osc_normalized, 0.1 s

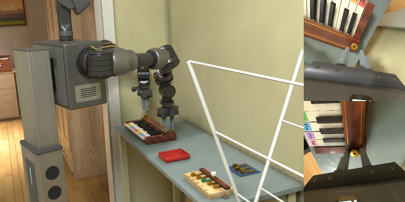R 570 -34 67, 0 0 -100, 100 -6 0, 32. L 660 304 108, 0 0 -100, 11 99 0, 30. Base. Camera -664 -1612 677, 57 79 -22, 80 -59 -5

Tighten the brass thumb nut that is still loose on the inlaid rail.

[0.004, 0.001, 0.000, 0.011, 0.007, 0.363, 0.42, 0.000, 0.000, 0.000, 0.000, 0.000, 0.000, 0.45, 0.000, 0.000, 0.000]
